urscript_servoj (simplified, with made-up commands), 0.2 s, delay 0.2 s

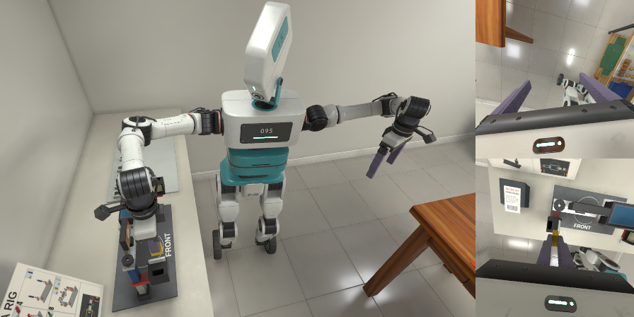R joints 119 46 -107 63 -75 103 -82, 539 -394 322, 0 -2 -100, -99 -14 0, 15. L joints 167 79 -134 111 -66 116 -119, 316 416 348, 0 0 -100, 48 -88 0, 128. Torso joints 397. Base. Camera 927 -236 989, -73 12 -67, 12 99 4
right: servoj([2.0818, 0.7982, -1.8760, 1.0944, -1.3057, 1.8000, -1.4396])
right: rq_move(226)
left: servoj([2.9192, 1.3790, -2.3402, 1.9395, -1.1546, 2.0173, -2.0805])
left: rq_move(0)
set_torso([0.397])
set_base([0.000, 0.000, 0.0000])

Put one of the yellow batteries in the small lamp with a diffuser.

right: servoj([1.9800, 0.7769, -1.8824, 1.0144, -1.3376, 1.7049, -1.5034])
right: rq_move(255)
set_base([0.000, 0.000, -0.0001])
